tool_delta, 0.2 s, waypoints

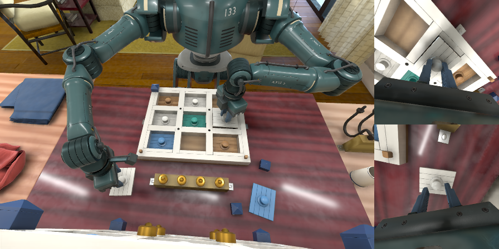R -235 545 148, 0 100 0, 36 0 -93, 38. L 137 526 373, 0 100 0, 43 0 -90, 23. Base. Camera 599, -2 84 54, 100 2 0

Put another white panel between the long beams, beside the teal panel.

R500500510500501500500 L500500508500500499478 B500500500
